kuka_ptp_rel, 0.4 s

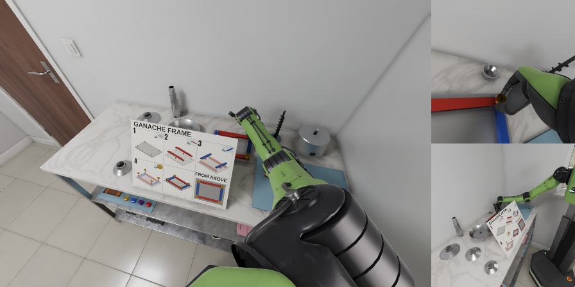R joints 27 39 58 -76 69, 501 -597 41, 0 0 -100, 9 -100 0, 11, tips 16 29 125, 16 66 125, 7 45 70, -10 42 62. Torso joints 797. Base. Head -38 48. Camera 112 -49 690, 53 -41 -74, -62 -79 0

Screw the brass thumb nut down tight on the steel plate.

GRIP(17.6)
SET_thumb({thumb_x -8.9, thumb_y -18.5, thumb_z 3.4})
SET_index({index_x 2.4, index_y 17.4, index_z 3.6})
